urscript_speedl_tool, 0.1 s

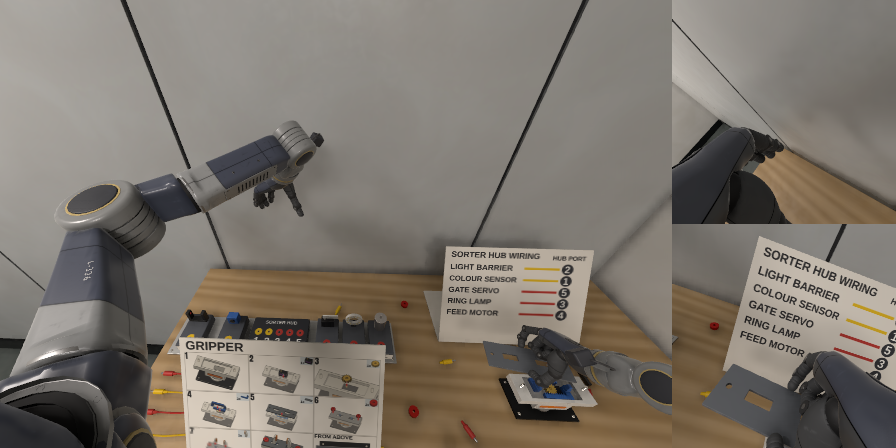R 434 591 255, -30 95 6, 20 1 98, 33, tips 16 14 110, 16 79 110, 6 45 63, -10 43 56, -22 42 51. L -144 369 563, 11 99 11, 83 -3 -56, 96, tips 15 12 123, 21 -106 124, 4 -106 125, -13 -107 122, -28 -104 102. Base. Camera 752, 0 61 79, 100 0 0

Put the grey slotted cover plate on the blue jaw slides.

speedl(in_tool([-0.225, -0.037, 0.020, 0.12, 0.01, -0.35]), a=5) # right
rq_move(207) # right
set_thumb([0.000, 0.000, 0.000]) # right
set_index([0.000, 0.000, 0.000]) # right
set_middle([0.000, 0.000, 0.000]) # right
set_ring([0.000, 0.000, 0.000]) # right
set_little([0.000, 0.000, 0.000]) # right
speedl(in_tool([-0.003, 0.004, -0.003, 0.00, 0.00, 0.00]), a=5) # left
rq_move(0) # left
set_thumb([0.000, 0.000, 0.000]) # left
set_index([0.000, 0.000, 0.000]) # left
set_middle([0.000, 0.000, 0.000]) # left
set_ring([0.000, 0.000, 0.000]) # left
set_little([0.000, 0.000, 0.000]) # left
set_base([0.000, 0.000, 0.00])
